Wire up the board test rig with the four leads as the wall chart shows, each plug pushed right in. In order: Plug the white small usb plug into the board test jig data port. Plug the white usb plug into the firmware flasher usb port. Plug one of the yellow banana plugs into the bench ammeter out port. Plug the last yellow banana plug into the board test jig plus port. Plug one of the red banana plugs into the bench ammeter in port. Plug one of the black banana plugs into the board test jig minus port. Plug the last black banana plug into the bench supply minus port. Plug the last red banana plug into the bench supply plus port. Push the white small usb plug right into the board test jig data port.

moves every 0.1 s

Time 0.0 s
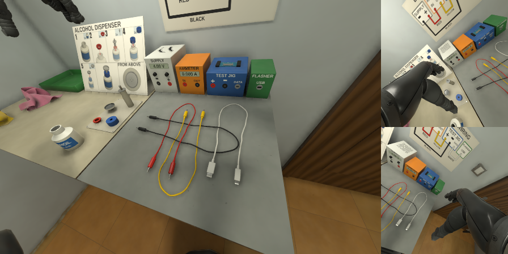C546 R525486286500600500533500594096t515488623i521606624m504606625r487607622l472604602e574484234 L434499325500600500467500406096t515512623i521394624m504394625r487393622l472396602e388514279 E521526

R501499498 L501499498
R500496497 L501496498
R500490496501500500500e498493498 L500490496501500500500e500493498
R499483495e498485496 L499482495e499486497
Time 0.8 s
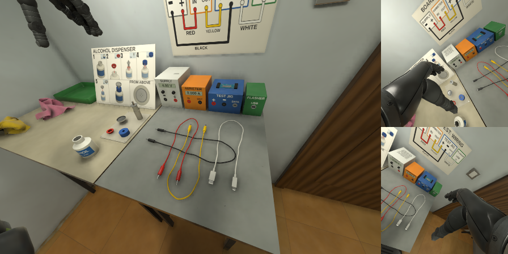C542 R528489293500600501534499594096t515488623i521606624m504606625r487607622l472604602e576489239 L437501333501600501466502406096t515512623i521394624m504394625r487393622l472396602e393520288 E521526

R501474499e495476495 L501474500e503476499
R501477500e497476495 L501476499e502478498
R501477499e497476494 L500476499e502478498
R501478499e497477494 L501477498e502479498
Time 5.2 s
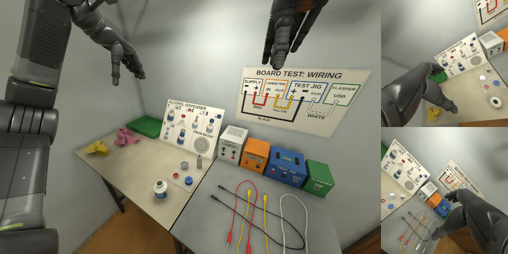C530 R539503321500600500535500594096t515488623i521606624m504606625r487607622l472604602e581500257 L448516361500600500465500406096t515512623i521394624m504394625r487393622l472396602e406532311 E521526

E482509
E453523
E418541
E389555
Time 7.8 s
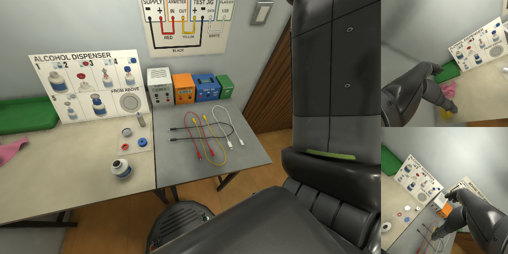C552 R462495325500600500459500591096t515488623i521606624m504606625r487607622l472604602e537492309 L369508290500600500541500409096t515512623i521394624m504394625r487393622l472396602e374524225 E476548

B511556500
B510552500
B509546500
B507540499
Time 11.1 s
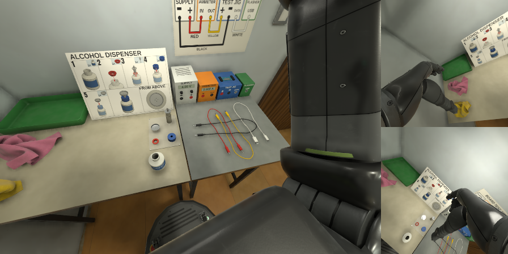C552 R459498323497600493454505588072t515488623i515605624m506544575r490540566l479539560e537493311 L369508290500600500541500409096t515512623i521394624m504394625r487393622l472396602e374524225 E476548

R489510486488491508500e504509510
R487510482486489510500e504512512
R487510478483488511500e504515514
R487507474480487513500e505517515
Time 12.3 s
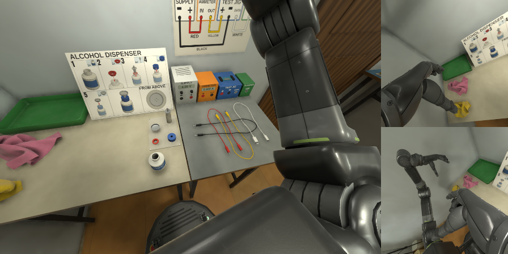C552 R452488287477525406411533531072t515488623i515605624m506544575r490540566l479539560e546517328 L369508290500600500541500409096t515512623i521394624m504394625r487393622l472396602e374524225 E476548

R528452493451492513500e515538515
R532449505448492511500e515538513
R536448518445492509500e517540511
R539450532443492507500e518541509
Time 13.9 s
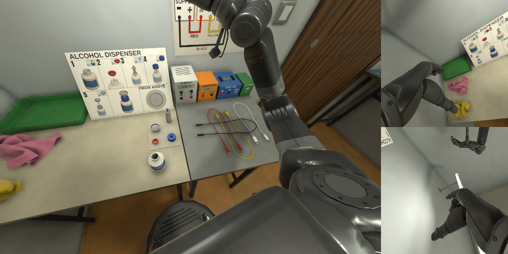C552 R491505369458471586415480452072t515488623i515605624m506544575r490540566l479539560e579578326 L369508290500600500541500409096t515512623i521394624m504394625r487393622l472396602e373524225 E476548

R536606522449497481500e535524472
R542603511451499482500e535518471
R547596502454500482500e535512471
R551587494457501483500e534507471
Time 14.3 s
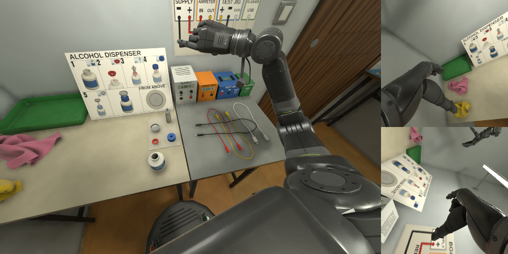C552 R508547373457538582410475465072t515488623i515605624m506544575r490540566l479539560e593586314 L369508290500600500541500409096t515512623i521394624m504394625r487393622l472396602e373524225 E476548

R553576487460501483500e532501473
R553565480463502484500e530497474
R551555475466502485500e528494476
R549544472469501486500e525491478
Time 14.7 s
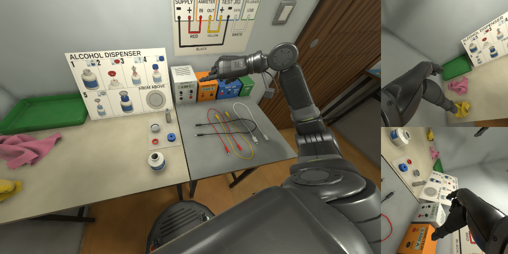C552 R528574364471579554405480478072t515488623i515605624m506544575r490540566l479539560e605587304 L369508290500600500541500409096t515512623i521394624m504394625r487393622l472396602e373524225 E476548

R546536470471500487500e523488481
R542527469473500487500e520487483
R538520469476500488500
R535513470478499489500
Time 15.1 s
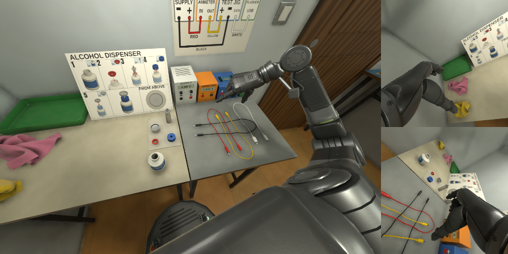C552 R545585350485596523402489483072t515488623i515605624m506544575r490540566l479539560e613583296 L368508290500600500541500409096t515512623i521394624m504394625r487393622l472396602e373524225 E476548

R531509472481499490500
R527506475483499491500e512486491
R523503479486499492500e510486493
R519501482488498493500e508487495
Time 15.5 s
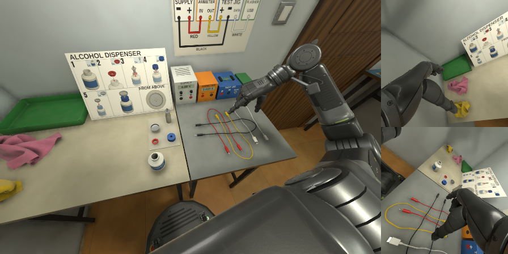C552 R556588340496600501402496483072t515488623i515605624m506544575r490540566l479539560e618578292 L368508290500600500541500409096t515512623i521394624m504394625r487393622l472396602e373524225 E476548

R516499485490498495500e506490496
R513499487492499496500e505492496
R509498491494499497500e504494497
R505498494496499497500
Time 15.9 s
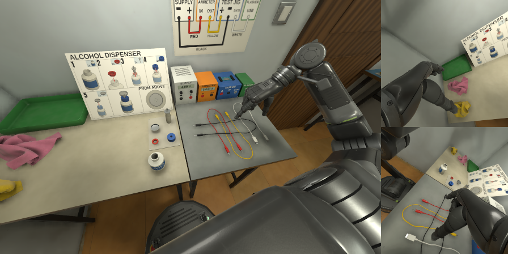C552 R561588335501600491402499481072t515488623i515605624m506544575r490540566l479539560e620575291 L368508290500600500541500409096t515512623i521394624m504394625r487393622l472396602e373524225 E476548

R502499497
hold
hold
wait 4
R500498499
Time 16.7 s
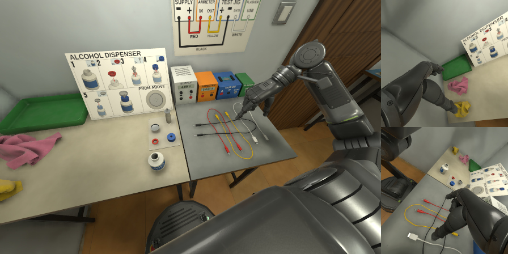C552 R561588335502600490402500481072t515488623i515605624m506544575r490540566l479539560e620574291 L368508290500600500541500409096t515512623i521394624m504394625r487393622l472396602e373524225 E476548

hold
hold
hold
R499499500
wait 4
R501500500i500498501
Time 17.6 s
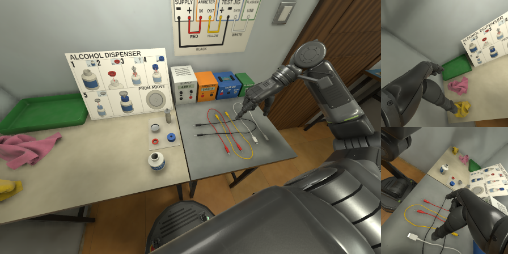C552 R561587335502600490402500481072t515488623i515605624m506544575r490540566l479539560e620574291 L368508290500600500541500409096t515512623i521394624m504394625r487393622l472396602e373524225 E476548

R507501503t500506502i500488502e503497497
R516505507t500511501i500483499e505494494
R528514513t500511501i500487497e506495491
R534522516t500510499i500490489e505497491 L500499499
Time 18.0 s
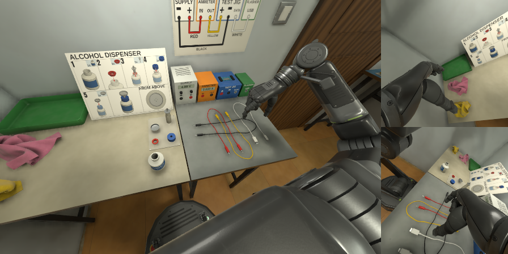C552 R567590337502600490402500481053t515498625i515588623m506544575r490540566l479539560e621573289 L369508290500600500541500409096t515512623i521394624m504394625r487393622l472396602e373524225 E476548

R528525513t500509495i501489484e503501493
R517521507500500500500t500511488i501490487e501504495
R506512502t500511484i501490494
Rt500510487i501491499
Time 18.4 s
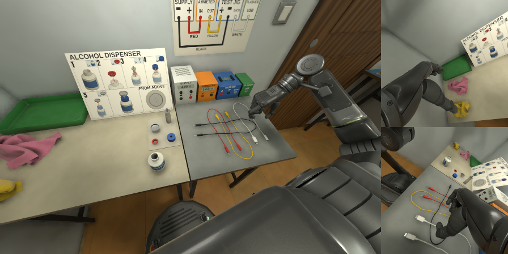C552 R575598341501599490402499481032t516512613i516575608m506544575r490540566l479539560e622574286 L368508290500600500541500409096t515512623i521394624m504394625r487393622l472396602e373524225 E476548

Rt501511493i501495500
Rt501510498i500497500
R500500500t500504499i501494498m500500499r500500499l500500499
Rt500498500i500499500r500501500l500499500
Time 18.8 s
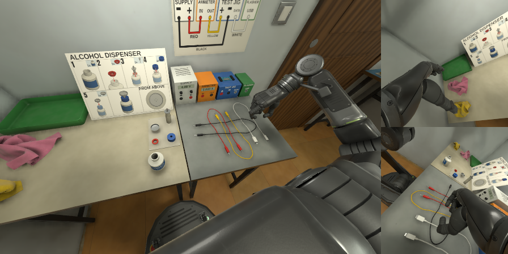C552 R575598341502599490402500481017t516524606i517567607m506544574r490540566l479539560e622574286 L368508290500600500541500409096t515512623i521394624m504394625r487393622l472396602e373524225 E476548

Rt501500500
Rt500503499i500498499
Rt501511497i502490496m500500497r500500497l500500498 B502499501
Rt500501500i500501500m500500501r500499500l500501500 B503498502
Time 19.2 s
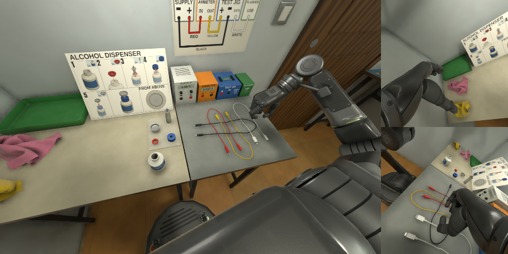C552 R575598341502600490402500481015t517525606i518566607m506544573r490541566l479539560e622574287 L368508290500600500541500409096t515512623i521394624m504394625r487393622l472396602e373524225 E476548

Rt500499501
Rm500500502
hold
R499498498
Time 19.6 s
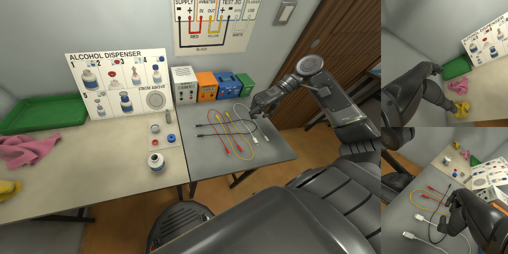C552 R575599341502599490402500481015t517526606i517568607m506544574r490540566l478539560e622574286 L368508290500600500541500409096t515512623i521394624m504394625r487393622l472396602e373524225 E476548

hold
hold
hold
R500495498
R501492497
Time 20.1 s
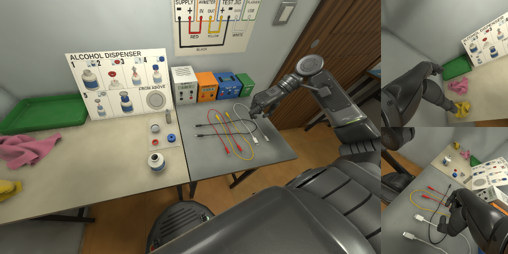C552 R575598341502599490402500481015t517526606i517568607m506544574r490540566l478539560e622574286 L368508290500600500541500409096t515512623i521394624m504394625r487393622l472396602e373524225 E476548

R501496497
R500503498e502498497
R500505498
R500502499
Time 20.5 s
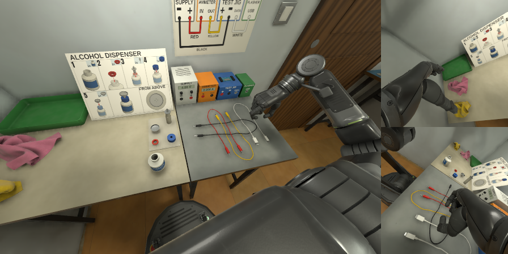C552 R575598340502599490402500481015t517526606i517568607m506544574r490540566l478539560e622574285 L368508290500600500541500409096t515512623i521394624m504394625r487393622l472396602e373524225 E476548

hold
hold
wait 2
B499500501
hold
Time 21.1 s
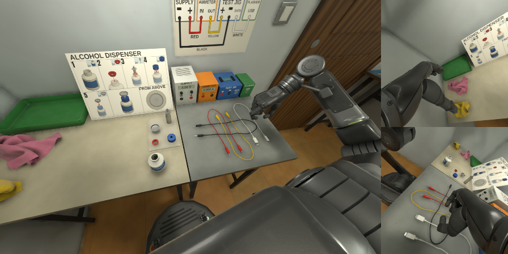C552 R575598340502599490402500481015t517526606i517568607m506544574r490540566l478539560e623574285 L368508290500600500541500409096t515512623i521394624m504394625r487393622l472396602e373524225 E476548

hold
hold
hold
R505504499
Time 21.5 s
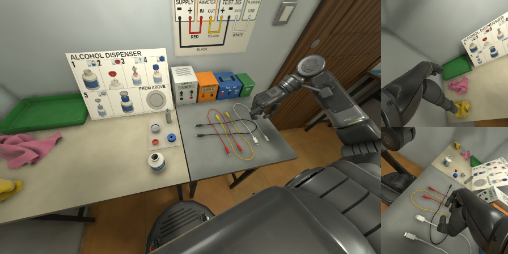C552 R575598340502600490402500481015t517526606i517568607m506544574r490540566l478539560e622574285 L368508290500600500541500409096t515512623i521394624m504394625r487393622l472396602e373524225 E476548

R513510497e502505492
R525521495e504507484
R535530493e506505479
R539537492e506503479
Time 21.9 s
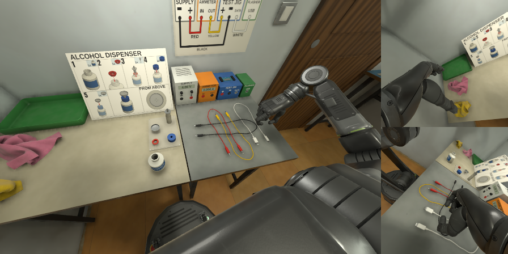C552 R586608338501600490402499481015t517526606i517568607m506544574r490540566l478539560e624576280 L368508290500600500541500409096t515512623i521394624m504394625r487393622l472396602e373524225 E476548

R536538493500500499500e506500481
R525532495e503501487
R514522498e501502493
R505511499
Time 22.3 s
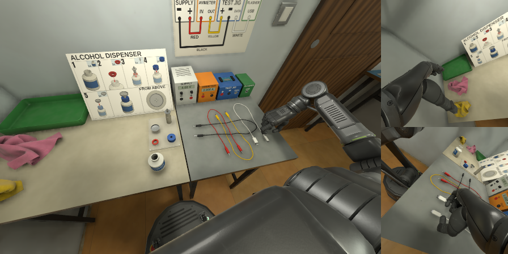C552 R595619337502600490402500481015t517526606i517568607m506544574r490540566l478539560e625577275 L368508290500600500541500409096t515512623i521394624m504394625r487393622l472396602e372524225 E476548

R501504500
hold
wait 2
R498506498
R498514497500499500500
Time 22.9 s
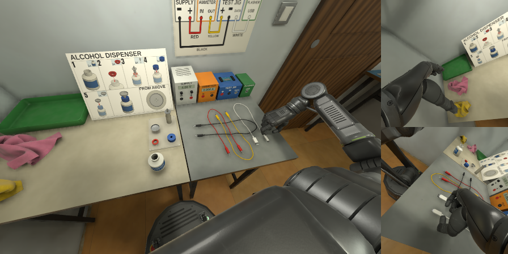C552 R595621337502600490402500481015t517526606i517568607m506544574r490540566l478539560e625578275 L368508290500600500541500409096t515512623i521394624m504394625r487393622l472396602e373524225 E476548

R498519497500498500500
R499518498
R499511499
hold
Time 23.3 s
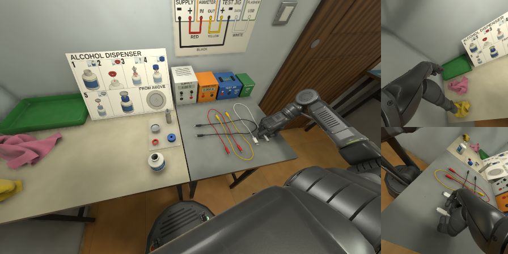C552 R595628336502599490402500479015t517526606i517568607m506544574r490540566l478539560e624579274 L368508290500600500541500409096t515512623i521394624m504394625r487393622l472396602e373524225 E476548

hold
hold
R500500500
R500502500
R500504500
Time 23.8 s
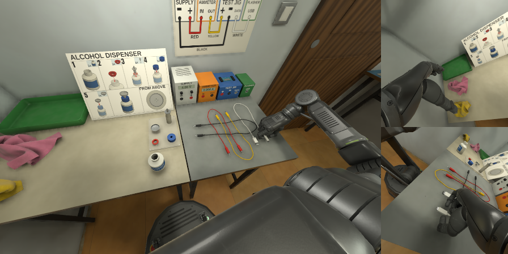C552 R595628336502600490402500479015t517526606i517568607m506544574r490540566l478539560e624580274 L368508290500600500541500409096t515512623i521394624m504394625r487393622l472396602e373524225 E476548

R499504500
R499504500
R499504500
R500499500
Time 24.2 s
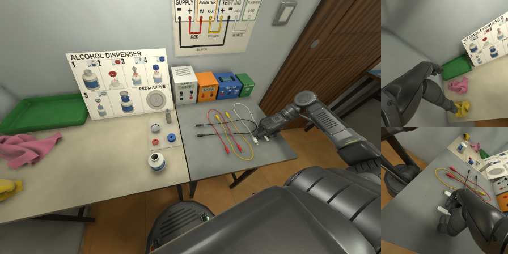C552 R595629336502600491402500479015t517526606i517568607m506544574r490540566l478539560e624580274 L368508290500600500541500409096t515512623i521394624m504394625r487393622l472396602e373524225 E476548

hold
Rt500499501
hold
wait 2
R499501500t500504500i500497500
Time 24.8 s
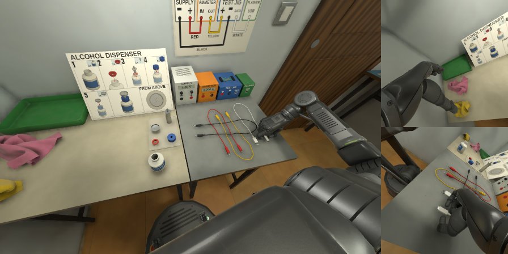C552 R595629336502600490402500479015t517525607i517568607m506544574r490540566l478539560e624580274 L368508290500600500541500409096t515512623i521394624m504394625r487393622l472396602e373524225 E476548

Rt500505500i500495500
R500502500
Ri500495500
Ri500495500
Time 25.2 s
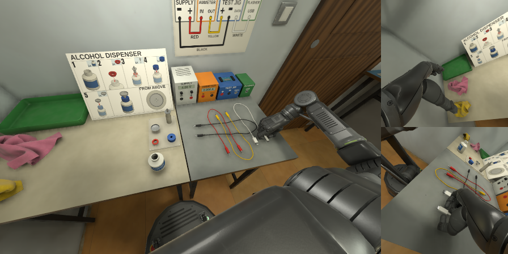C552 R595629336502600491402500479010t517529606i518564607m506544574r490540566l478539560e624580274 L368508290500600500541500409096t515512623i521394624m504394625r487393622l472396602e373524225 E476548

Rt500502500
Rt501503500i501495500
Rt500504500
Rt500504500i500496500
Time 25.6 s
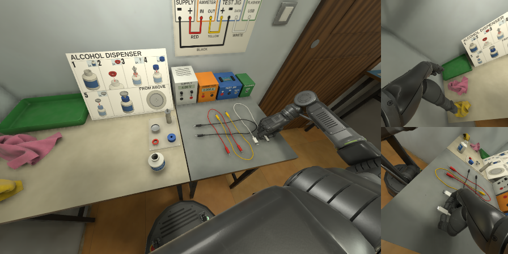C552 R595629336502600491402500479004t517532606i519558607m506544574r490540566l478539560e624580274 L368508290500600500541500409096t515512623i521394624m504394625r487393622l472396602e373524225 E476548

Rt500504500i500496500
R499501499t500502499i500497499
Rt501510495i502490494m500500497r500501498l500500498
R500501500t503518489i504484488r500500497
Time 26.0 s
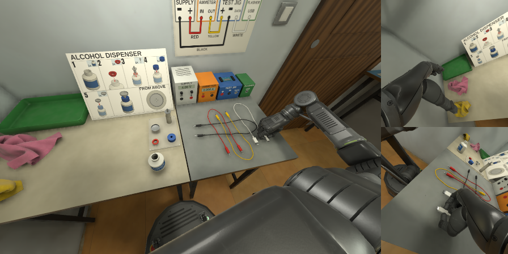C552 R595629336502600491402500479001t517534606i519557607m506544573r490540566l478540559e624580274 L368508290500600500541500409096t515512623i521394624m504394625r487393622l472396602e373524225 E476548

R500500500t503520488i504482487m500500497r500500497l501500497
Rt502520489i504481487m500500497r500500497
Ri504480487m500500497r500500497l501501498
Rt502518490i504480487m500500497r500500497l501500498
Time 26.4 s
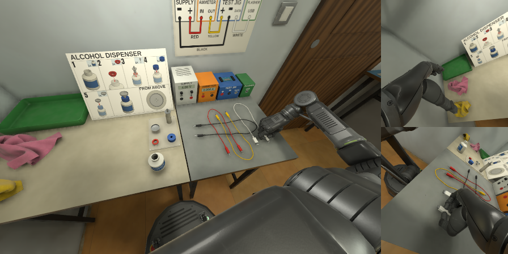C552 R595629336502600490402500479000t518536604i519557607m506544569r490540562l479540556e624580274 L368508290500600500541500409096t515512623i521394624m504394625r487393622l472396602e373524225 E476548

Ri504480486m500500497r500500497l500500498
hold
R500496500m500500497r500501497l500500498
R499488501
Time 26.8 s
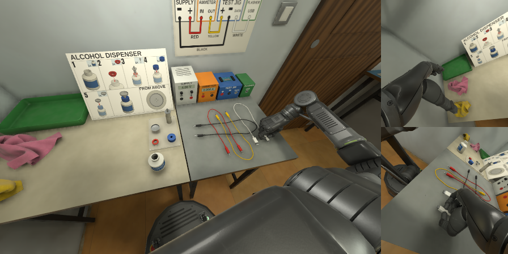C552 R595629336502600490402500479000t518536605i519556608m506544566r490540559l479540554e624580274 L368508290500600500541500409096t515512623i521394624m504394625r487393622l472396602e373524225 E476548

R497475507500501500500m500501497l500501498
R493463517500504500500
R491462523500512501500t502518490r499501499l500501499
R491472524500522502500
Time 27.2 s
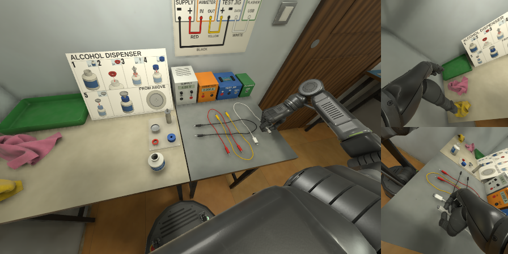C552 R593617341501600490401500486000t518536605i519556608m506545563r490541557l478541552e625576278 L368508290500600500541500409096t515512623i521394624m504394625r487393622l472396602e373524225 E476548

R492483521500529502500
R493489519500531502500i504480485r500502499l500501499e500508491
R494491518500532502500e500509489
R493493518501532503500e499511488
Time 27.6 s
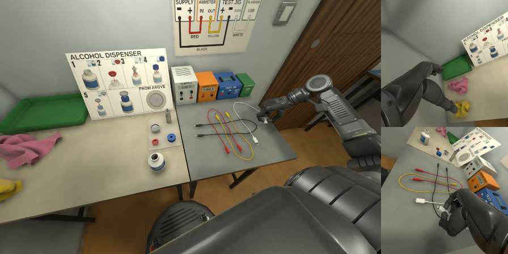C552 R590612349494599491404497526000t518536605i519556608m506545563r490543556l478542551e624578276 L368508290500600500541500409096t515512623i521394624m504394625r487393622l472396602e373524225 E476548

R493494519502532502500
R493496519502532502500
R493497520502532502500
R492498519502532502500
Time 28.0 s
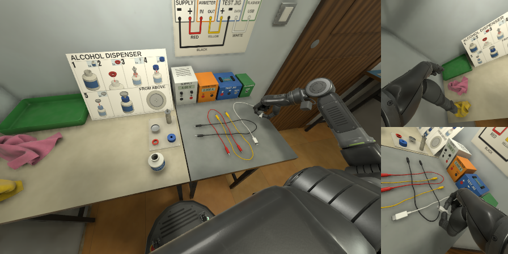C552 R587611357489599496424494564000t518536605i519556608m506545563r490543556l478542551e624583272 L368508290500600500541500409096t515512623i521394624m504394625r487393622l472396602e373524225 E476548

R492498519502532502500
R493498518502532501500
R493500518503533501500t502518491i504479484
R493501518503533501500
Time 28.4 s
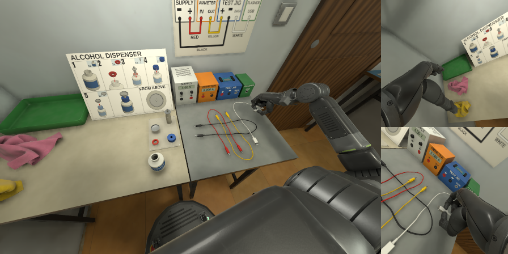C552 R584610365487599504458491590000t518536605i519556608m506545563r490543556l478542551e623585270 L368508290500600500541500409096t515512623i521394624m504394625r487393622l472396602e373524225 E476548

R492502517503532501500
R493501516503532500500
R493502515503532500500e499496514
R494503515503533500500e497494521
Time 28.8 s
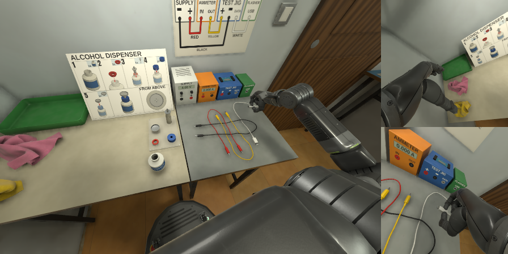C552 R582612372490599513500487599000t518536605i519556608m506545563r490543556l478542551e623584273 L368508290500600500541500409096t515512623i521394624m504394625r487393622l472396602e373524225 E476548

R494504515502532500500
R494503514502533499500
R495504512503533499500
R496503511503533498500e480510534
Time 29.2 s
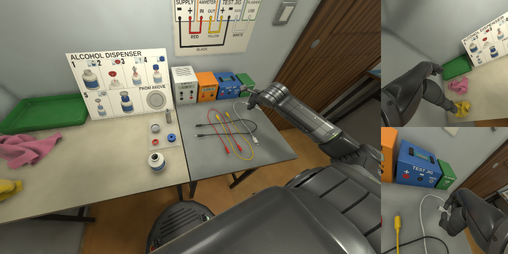C552 R580613377497598518537485592000t518536605i519556608m506545563r490543556l478542551e620581285 L368508290500600500541500409096t515512623i521394624m504394625r487393622l472396602e373524225 E476548

R496504510503532498500
R495504510502532498500
R495503507501526499500
hold
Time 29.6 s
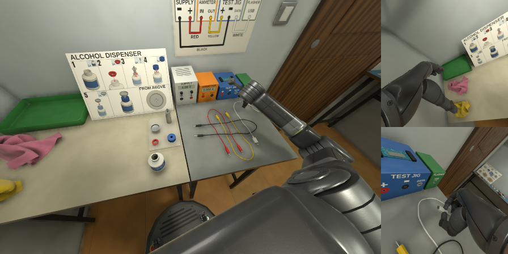C552 R579615381508598520574480564000t517536605i519556608m506545563r490543556l478542551e607591297 L368508290500600500541500409096t515512623i521394624m504394625r487393622l472396602e373524225 E476548

R499500500
hold
R500500499500500500500
hold
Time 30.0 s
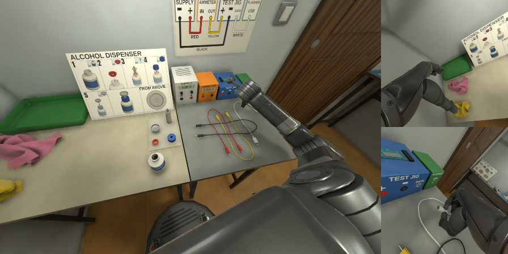C552 R578615381509598520576480562000t517536605i519556608m506545563r490543556l478542551e606592298 L368508290500600500541500409096t515512623i521394624m504394625r487393622l472396602e373524225 E476548

R500499500
Re508486502
Ri505480483e514473505
Re516466506
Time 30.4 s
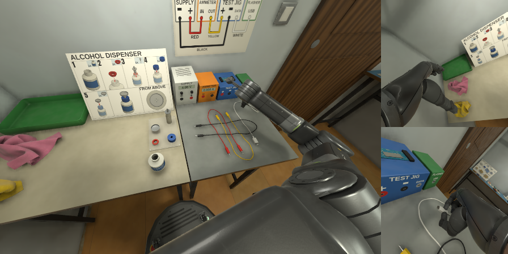C552 R578615381509597520576480562000t517536605i519556608m506545563r490543556l478542551e608587299 L368508290500600500541500409096t515512623i521394624m504394625r487393622l472396602e373524225 E476548

R500499499e514467506
Re510470506
R500499499500500500500e508472505
Re506474505
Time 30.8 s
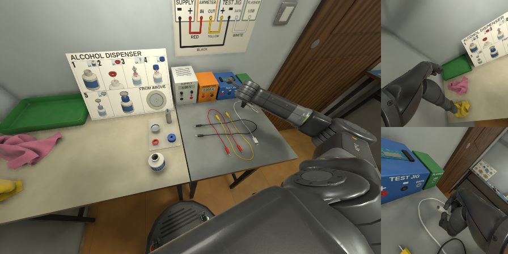C552 R578615381510597520576480562000t517536605i519556608m506545563r490543556l478542551e612576302 L368508290500600500541500409096t515512623i521394624m504394625r487393622l472396602e373524225 E476548

Re505478504
Re504480504
Re502482504
Re502482503
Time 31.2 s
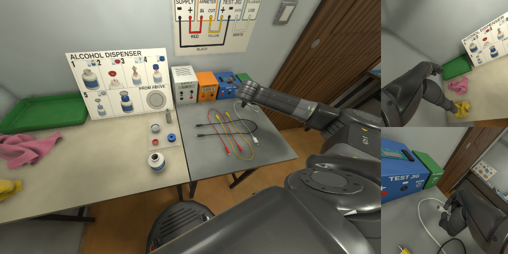C552 R578615381510597520576480562000t517536605i519556608m506545563r490543556l478542551e614567303 L368508290500600500541500409096t515512623i521394624m504394625r487393622l472396602e373524225 E476548

Rt503518491i505479482e501484503
Re501485503
Re500487503
Re500487503
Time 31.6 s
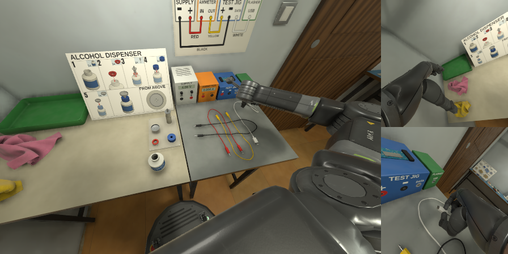C552 R578615381510597520576480562000t518535605i519556608m506545563r490543556l478542551e614561305 L368508290500600500541500409096t515512623i521394624m504394625r487393622l472396602e373524225 E476548

Re499488503
Re499489503
Re499487503
Re499487503
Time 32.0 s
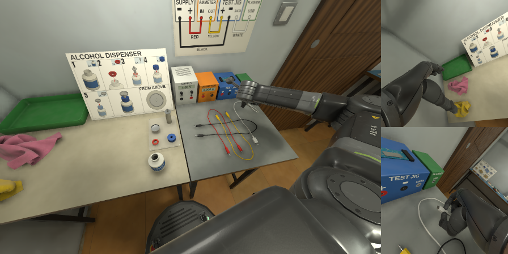C552 R578615381510597520576480562000t518535605i519556608m506545563r490543556l478542551e614557306 L368508290500600500541500409096t515512623i521394624m504394625r487393622l472396602e373524225 E476548

hold
hold
hold
R499500502501512499500e488499514
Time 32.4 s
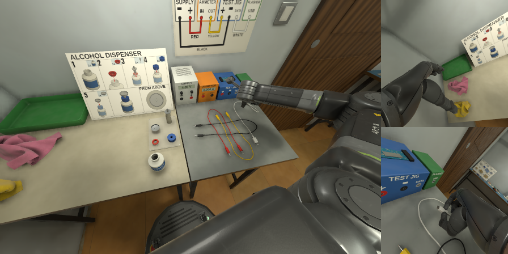C552 R579615381510597520577480561000t518535605i519556608m506545563r490543556l478542551e614555306 L368508290500600500541500409096t515512623i521394624m504394625r487393622l472396602e373524225 E476548

R499501505502525499500t502517492
R497502508502531498500
R497505508501530498500
R496506508500521498500
